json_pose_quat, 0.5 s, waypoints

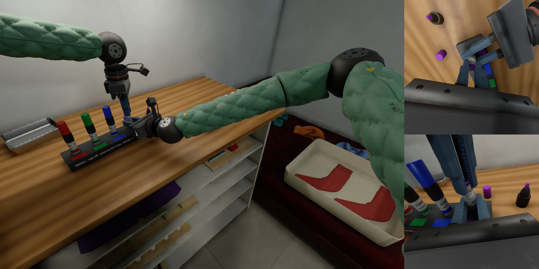R 747 265 58, 53 83 -18, 85 -53 0, 20. L 744 261 102, 0 0 -100, -98 -20 0, 12. Base. Camera 150 2 437, 80 -1 -60, -1 -100 0
{"right": {"position": [0.747, 0.265, 0.058], "rotation": [0.310, -0.672, -0.370, -0.562], "gripper": 0.020}, "left": {"position": [0.744, 0.261, 0.102], "rotation": [0.002, 0.774, -0.633, -0.002], "gripper": 0.012}, "base": [0.000, 0.000, 0.000]}

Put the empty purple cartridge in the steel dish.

{"right": {"position": [0.747, 0.264, 0.057], "rotation": [0.310, -0.672, -0.369, -0.563], "gripper": 0.000}, "left": {"position": [0.744, 0.261, 0.165], "rotation": [0.001, 0.774, -0.633, 0.000], "gripper": 0.000}}
